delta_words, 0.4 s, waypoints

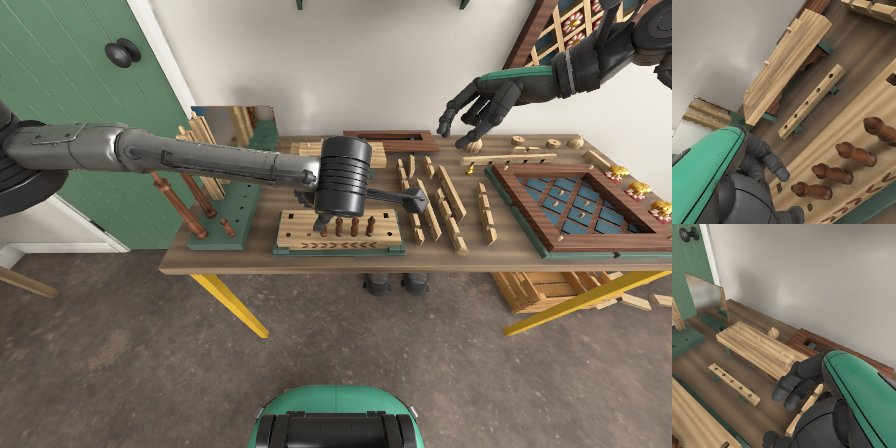R 210 212 374, -54 82 -20, -34 0 94, 28, tips 15 25 124, 24 68 126, 6 68 125, -10 41 66, -22 39 60. L -35 330 281, -28 96 3, 2 4 -100, 15, tips 14 -26 124, 15 -69 125, 6 -44 69, -10 -40 64, -21 -38 57. Base. Head 0 38. Camera 422, 0 78 63, 100 0 0

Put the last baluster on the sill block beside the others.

R left 1 open 1t500499500i500499500m500500500r500500500l500500500 L left 153 up 11 away 9 tipaway 1 cw 1 close 1t500500500i500502500m500500504r500500503l500499503 B500500500 E501500
